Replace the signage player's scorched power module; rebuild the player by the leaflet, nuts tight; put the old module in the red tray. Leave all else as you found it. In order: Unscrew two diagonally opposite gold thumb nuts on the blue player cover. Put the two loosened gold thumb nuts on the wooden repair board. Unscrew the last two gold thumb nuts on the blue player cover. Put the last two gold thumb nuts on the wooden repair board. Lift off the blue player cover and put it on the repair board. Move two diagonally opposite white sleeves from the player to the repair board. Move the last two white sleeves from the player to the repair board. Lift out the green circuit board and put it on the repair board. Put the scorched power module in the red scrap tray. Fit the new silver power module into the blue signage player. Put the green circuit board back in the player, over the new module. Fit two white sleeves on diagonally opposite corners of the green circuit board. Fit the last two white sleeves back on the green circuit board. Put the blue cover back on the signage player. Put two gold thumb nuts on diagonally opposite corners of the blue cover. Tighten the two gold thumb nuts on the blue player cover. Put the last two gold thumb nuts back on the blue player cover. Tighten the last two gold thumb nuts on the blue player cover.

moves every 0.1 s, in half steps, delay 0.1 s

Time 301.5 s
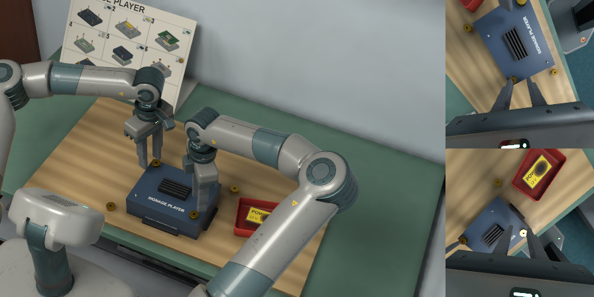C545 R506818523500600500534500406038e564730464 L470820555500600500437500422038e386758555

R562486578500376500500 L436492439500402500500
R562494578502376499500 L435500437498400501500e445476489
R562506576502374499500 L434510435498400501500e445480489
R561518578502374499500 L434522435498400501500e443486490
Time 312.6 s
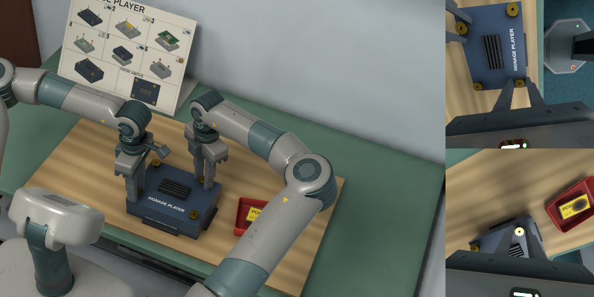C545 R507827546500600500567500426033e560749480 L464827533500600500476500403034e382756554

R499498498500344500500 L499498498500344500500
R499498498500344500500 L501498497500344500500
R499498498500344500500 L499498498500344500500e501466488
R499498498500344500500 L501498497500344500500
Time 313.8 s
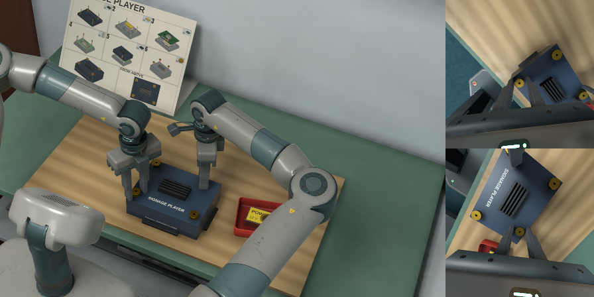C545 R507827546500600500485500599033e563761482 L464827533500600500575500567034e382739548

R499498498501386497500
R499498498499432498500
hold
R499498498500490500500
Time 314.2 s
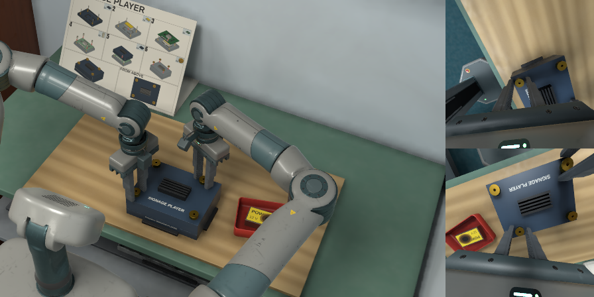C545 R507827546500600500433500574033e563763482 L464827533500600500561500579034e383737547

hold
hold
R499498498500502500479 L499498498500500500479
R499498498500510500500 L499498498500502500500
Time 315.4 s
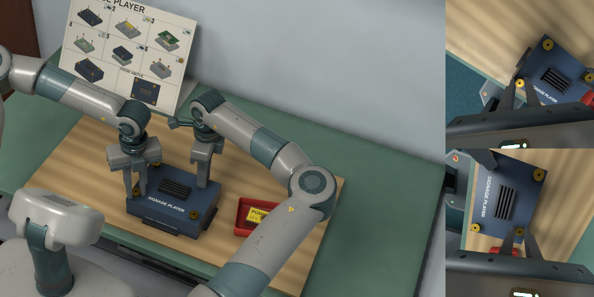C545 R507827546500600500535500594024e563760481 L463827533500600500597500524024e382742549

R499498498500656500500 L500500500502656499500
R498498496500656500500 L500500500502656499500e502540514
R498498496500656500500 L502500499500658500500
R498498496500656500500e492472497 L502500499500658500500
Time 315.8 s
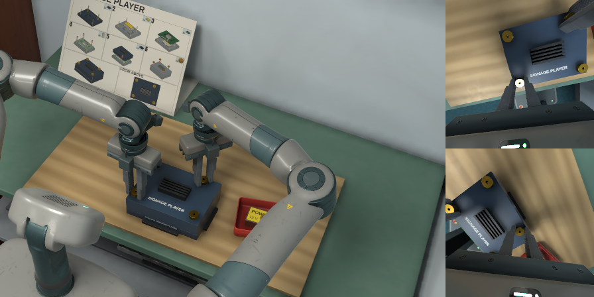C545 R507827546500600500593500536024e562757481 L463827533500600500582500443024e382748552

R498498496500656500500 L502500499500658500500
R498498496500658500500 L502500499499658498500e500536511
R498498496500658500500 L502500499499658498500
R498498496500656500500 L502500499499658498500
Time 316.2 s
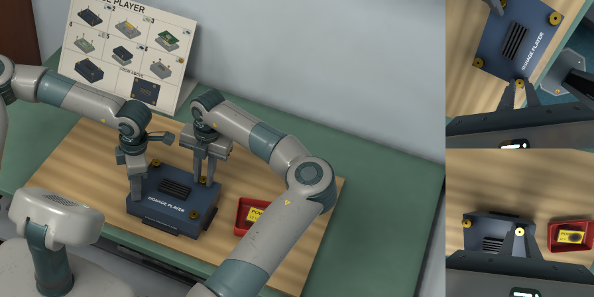C545 R507827546500600500588500453024e561752480 L463827533499600500511500401024e382753553

R498498496500656500500 L502500499499658498500e501534508
R497498497500656500500 L502500499499658498500
R497498497500656500500e481464497 L502500499499658498500
R497498497500656500500 L501500497500658500500
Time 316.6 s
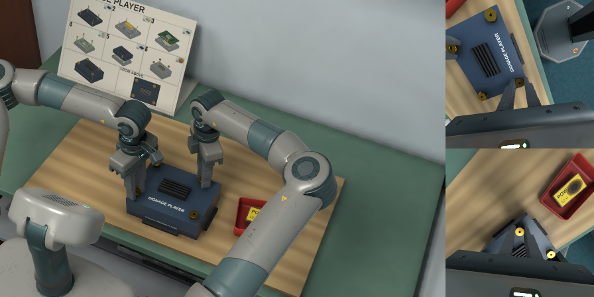C545 R507827546500600500522500402024e560747479 L463827533500600500432500426024e382758555

R497498497500648500500 L501500497500658500500
R497498497500610500500 L501500497500658500500e505530507
L501500497500652500500
L501500497500614500500
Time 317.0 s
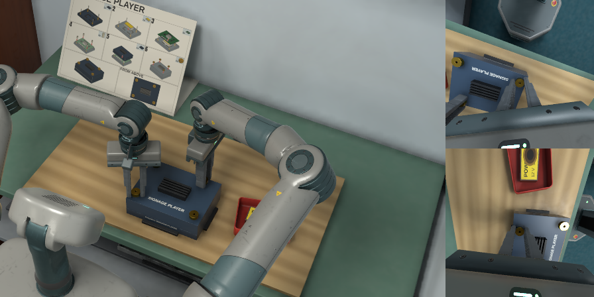C545 R507827546500600500451500413024e557741479 L463827533500600500400500503024e382763556

L501500497500568500500
hold
hold
hold
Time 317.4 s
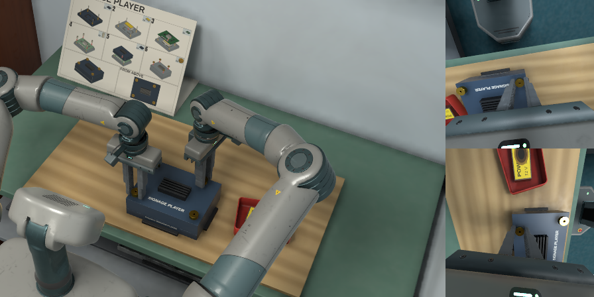C545 R507827546500600500445500416024e557740479 L464827533500600500409500541024e382765556

hold
R499498498500500500500
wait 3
R499498498500500500510 L501500497500452500510
R499498498500494500500 L501500497500404500500
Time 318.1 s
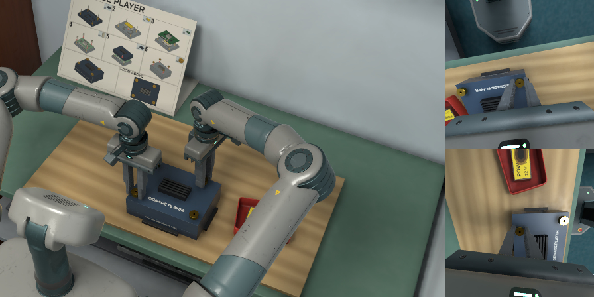C545 R507827546500600500445500417024e556740479 L464827533500600500409500542024e382765556

R499498498500456500500 L499498498500366500500e498480496
R499498498502410499500 L499496498500352500500
R499500498502372499500 L499496498500346500500
R499500498500354500500 L499498498500344500500e498474495
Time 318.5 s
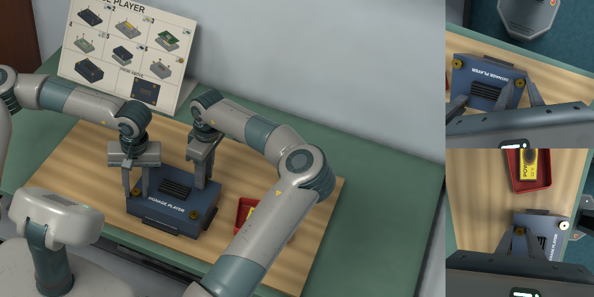C545 R507827546500600500461500408034e557742479 L464827533500600500401500484034e382763556

R499498498500348500500 L501498497500344500500
R499498498500346500500 L499500498500344500500
R499498498500344500500 L499498498502344499500e497470493
R499500498500344500500 L499498498502344499500
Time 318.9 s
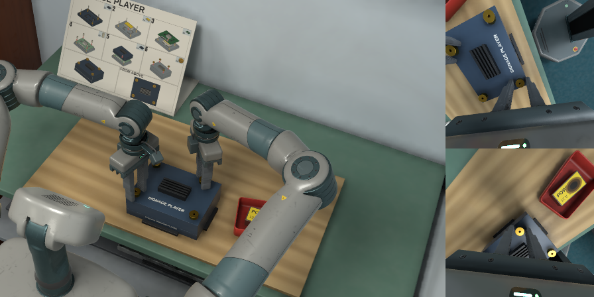C545 R507827546500600500540500408034e560748480 L464827533500600500447500415034e382758555

R499498498500344500500e507530506 L499498498500344500500
R501498497500344500500 L501498497499344498500
R501498497502344499500 L499498498500344500500
R499498498500344500500 L499498498500344500500e502468490
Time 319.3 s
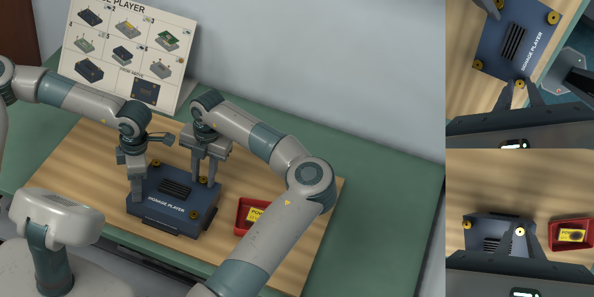C545 R507827546500600500595500470034e561753480 L464827533500600500529500404034e382754553

R499498498500344500500 L499498498500344500500
R499498498500344500500 L501496497500344500500
R499500498500344500500 L499498498500342500500
R501498497500342500500e502524505 L499498498500342500500e507464486
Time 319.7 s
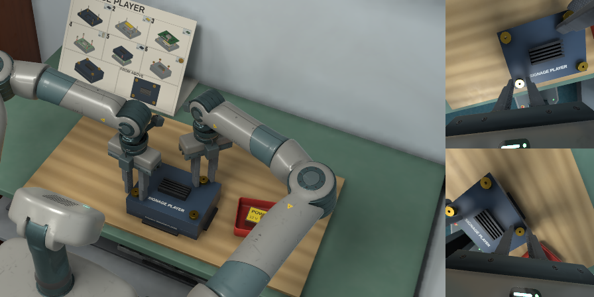C545 R507827546500600500585500552034e562757481 L464827533500600500591500459034e382748552

R501498497500342500500 L499498498500344500500
R499498498500344500500 L499498498500344500500
R499498498500344500500 L499498498500352500500
R499500498500344500500 L499498498500390500500
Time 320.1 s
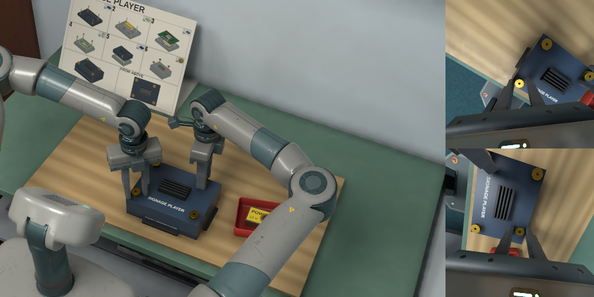C545 R507827546500600500517500599034e563761481 L464827533500600500591500542034e382742549

R499498498500348500500e500518504
R501498497500386500500 Le507490495
R499498498
hold
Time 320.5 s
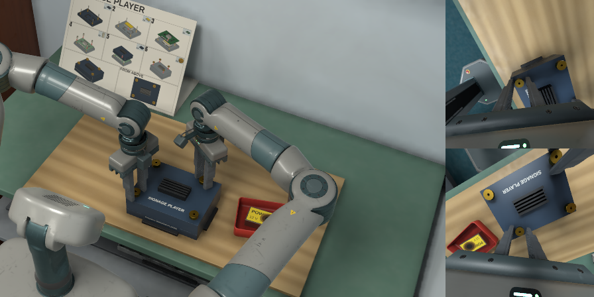C545 R507827546500600500441500580034e563764482 L464827533501600500562500579034e382739548

R499498498502490499500
hold
hold
R499498498500500500479 L499498498501500502479
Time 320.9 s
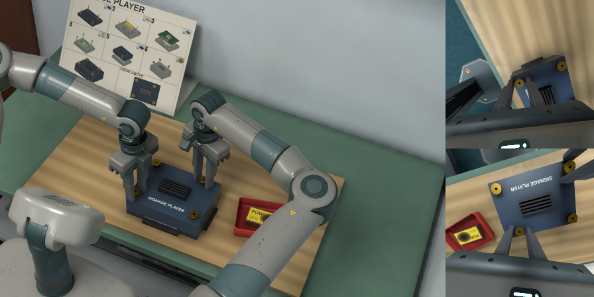C545 R507827546500600500431500572034e564764482 L464827533501600500561500579034e382738548

R499498498500510500500 L499498498501502502500
R499498498500548500500
R499500498500594500500 L500498500500504500500
R499500498500628500500 L500498500500540500500
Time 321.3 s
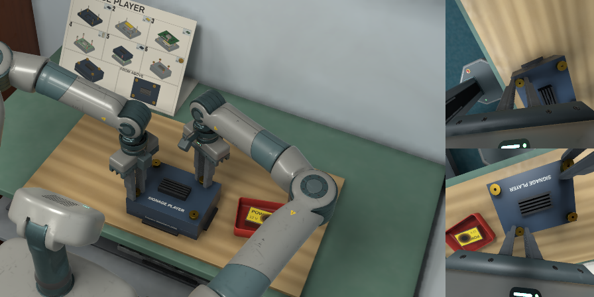C545 R507827546500600500436500577022e564764482 L463827533500600500562500579024e383738548

R499498498500646500500 L500498500500588500500
R499500498500652500500e497480497 L500498500500626500500
R499500498500656500500 L500498500500646500500
R499500498501656502500 L500498500500654500500
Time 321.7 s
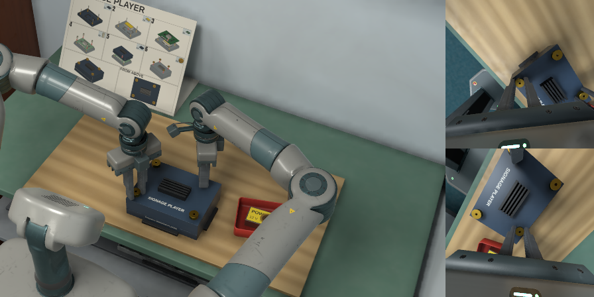C545 R507827546500600500504500600022e563761482 L463827533500600500585500552024e382741549

R499500498501656502500 L500498500500656500500e498542516
R499500498501656502500 L500498500500656500500
R499500498500656500500 L502498499500656500500
R499500498500656500500e492474497 L502498499500658500500e499536512
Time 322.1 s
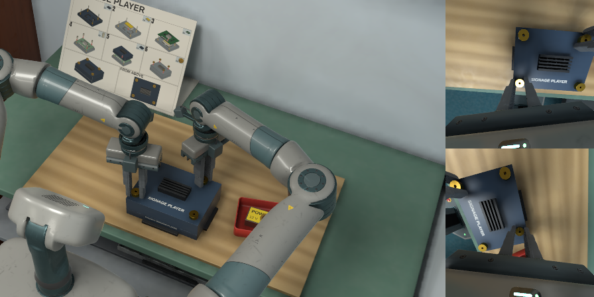C545 R507827546500600500578500563022e563758481 L463827533500600500596500472024e382747551

R498498496500656500500 L502498499500658500500
R498498496500656500500 L502498499500658500500
R498500496500658500500 L502498499500658500500e500536511
R498500496500658500500 L502498499499658498500
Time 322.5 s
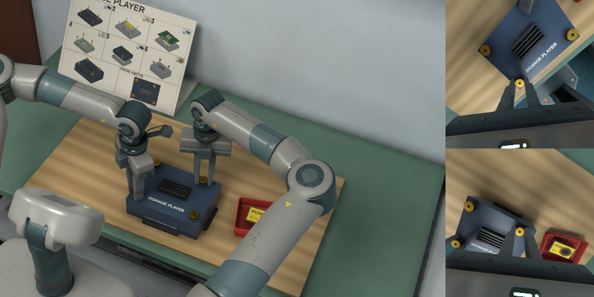C545 R507827546500600500599500483022e561753480 L463827533500600500542500409024e382753553

R498500496500656500500 L502498499499658498500
R498500496500656500500 L502498499499658498500e501532508
R497500497500656500500 L502498499500656500500
R497500497500656500500 L502498499500656500500
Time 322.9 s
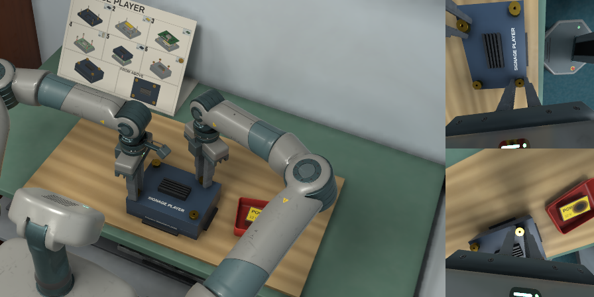C545 R507827546500600500552500414022e560749480 L463827533500600500459500409024e382758555

R497500497500656500500e481464497 L502498499500658500500
R497500497500648500500 L501498497500658500500
R497500497500610500500 L501498497500658500500e502528505
L501498497500652500500
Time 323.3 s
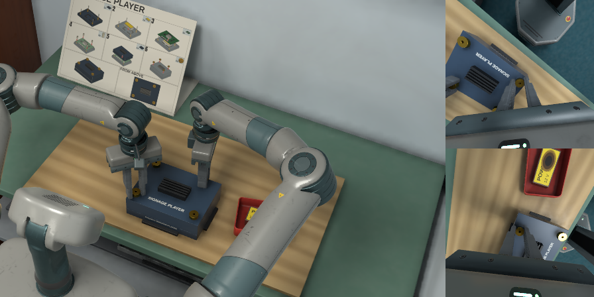C545 R507827546500600500470500405022e558743479 L463827533500600500404500471024e382763556

L501498497500614500500
L501498497500568500500
hold
hold
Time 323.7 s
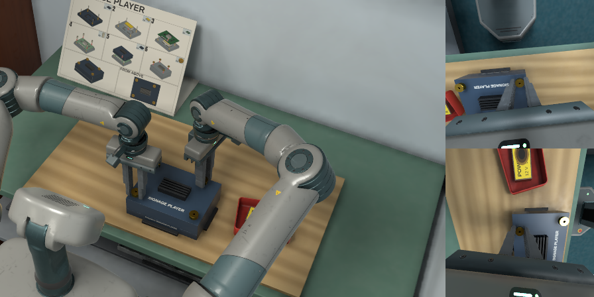C545 R507827546500600500445500416022e557741479 L463827533500600500407500537024e382766556

hold
hold
R499498498500500500500
hold
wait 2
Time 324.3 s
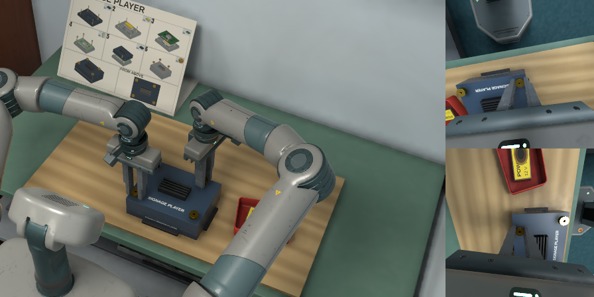C545 R507827546501600500445500417022e557741479 L463827533500600500409500542024e382766556

R499498498500500500512 L501498497500452500510
R499498498500494500500 L501498497500404500500
R499498498500456500500 L499498498500366500500e498480496
R499498498500410500500 L499500498500352500500
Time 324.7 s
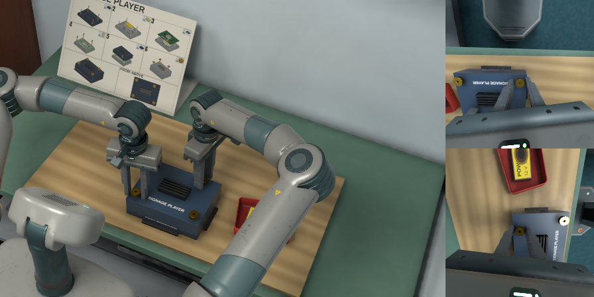C545 R507827546501600500446500416034e556741479 L464827533500600500401500514034e382765556

R499500498500372500500 L499498498500346500500
R499500498500354500500 L499500498500344500500e496474495
R499498498500348500500 L499498498500344500500
R499498498500346500500 L499498498500344500500
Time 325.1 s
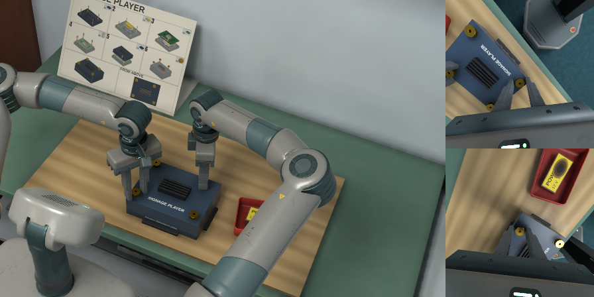C545 R507827546500600500509500400034e559745479 L464827533500600500423500436034e382761555

R499498498500344500500 L499498498500344500500
R501500497500344500500e510534507 L499498498500344500500e499472494
R499498498500344500500 L499498498500344500500
R499498498500344500500 L499498498502344499500
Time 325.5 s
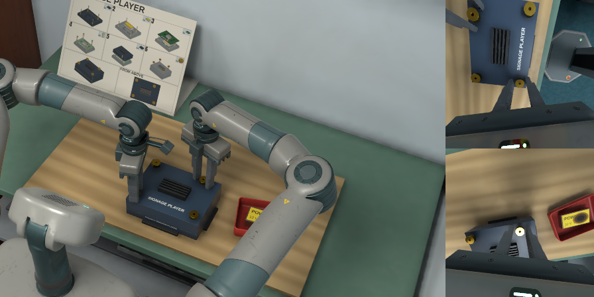C545 R507827546500600500581500441034e561751480 L463827533499600500497500400034e382757554

R499498498500344500500 L501498497502344499500e500470491
R501500497500344500500 L501498497502344499500
R501498497500344500500e504526505 L499498498500344500500
R501498497500344500500 L499498498500344500500
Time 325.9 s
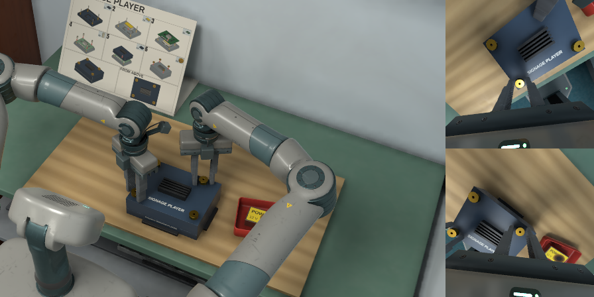C545 R507827546500600500597500522034e562755481 L464827533500600500574500432034e382752553

R499498498500342500500 L499498498500344500500e501464488
R499498498500342500500 L499498498500344500500
R499498498500344500500 L499498498500342500500
R499498498500344500500 L499498498500342500500
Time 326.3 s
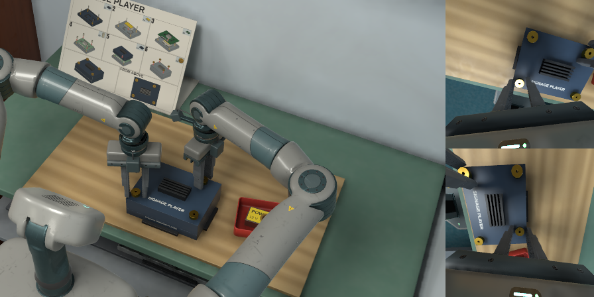C545 R507827546500600500547500588034e563759481 L464827533500600500599500511034e382746551

R499498498500344500500e501524506 L499498498500350500500
R499500498500344500500 L499496498500392500500
R499498498500348500500 L499498498500438500500
R499498498500386500500
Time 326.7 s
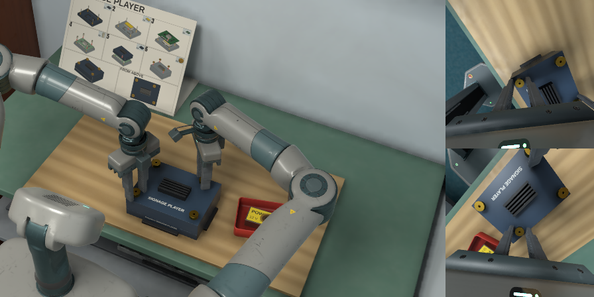C545 R507827546500600500464500593034e563763482 L464827533500600500566500575034e382741549

R499498498500432500500
hold
hold
hold
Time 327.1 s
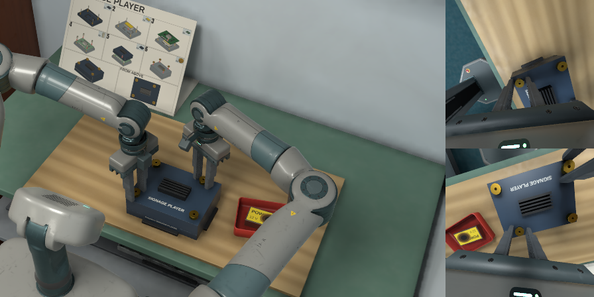C545 R507827546500600500431500573034e564765482 L463827533500600499561500579034e382740549

hold
R499498498500502500479 L499498498502500499479
R499498498502510499500 L499498498502502499500
R499498498502548499500e496492502
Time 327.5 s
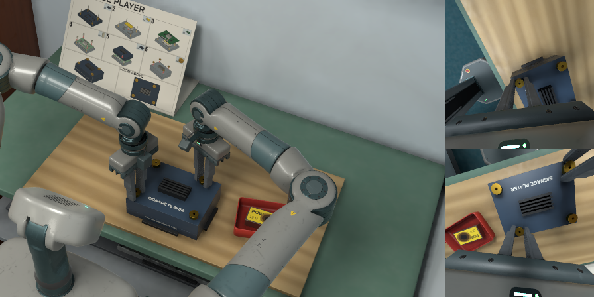C545 R507827546500600500431500572023e564765482 L463827533500600500561500579023e382740549

R499498498500592500500 L500498500500504500500
R499498498500628500500 L500498500500542500500
R499498498500646500500 L500498500500588500500e501520508
R499498498500652500500e497480497 L500498500500626500500
